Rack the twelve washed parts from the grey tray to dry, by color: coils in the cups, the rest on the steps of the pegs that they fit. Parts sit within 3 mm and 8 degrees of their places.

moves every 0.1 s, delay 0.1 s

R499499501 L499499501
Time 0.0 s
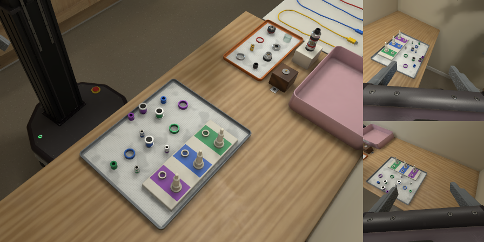C554 R426600347574563476481486403110e309553405 L519620455453545424412479542110e500594565

R502504502500501500500
R506512503500502500500 L499500501
R512523505501503499500
R519534507502505499460
R523541508502507499460
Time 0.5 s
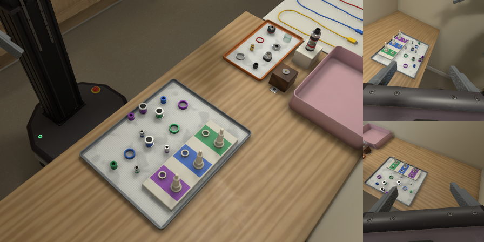C554 R430608349574563474477487404103e310555402 L519620455453545424412479542110e500594565

R524543509502507499460
R524543509502507499460
R524544509501507499500
R524544509501507499500
R524544509502507499500
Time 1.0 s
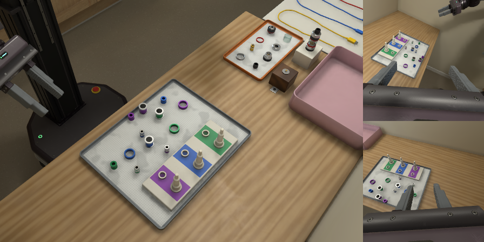C554 R444632353571563467464491407042e320570386 L519620455453545424412479542110e500594565

R524544508502507499500
R524544509502507499500
R524544509502508499500
R524544509501508499500
R524544509501507499500
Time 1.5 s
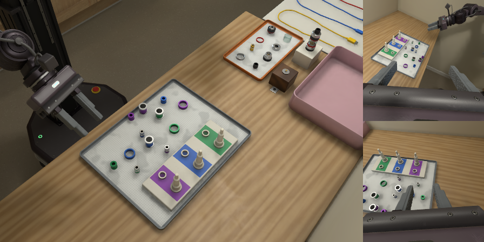C554 R458657358567563460451496413042e333601378 L519620455453546424412479542110e500594566

R524544509502507499500
R523543508502507499500
R522541507501506498500
R517533506501504498500
R511522504
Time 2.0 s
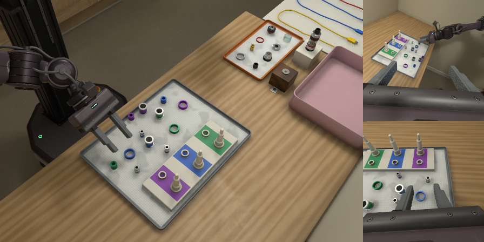C554 R471682363562564454441500419042e347624382 L519620455453545424412479542110e500594566

R505512501
R501504500
hold
hold
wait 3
R498499500
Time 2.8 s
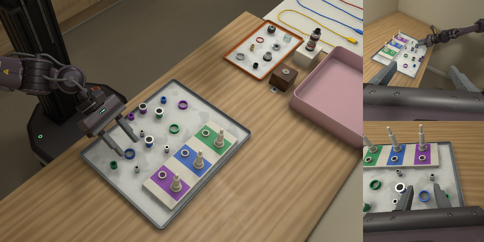C554 R473686363562563454440500420042e351628384 L519620455453545424412479542110e500594566

hold
R498499501
hold
hold
R500507500
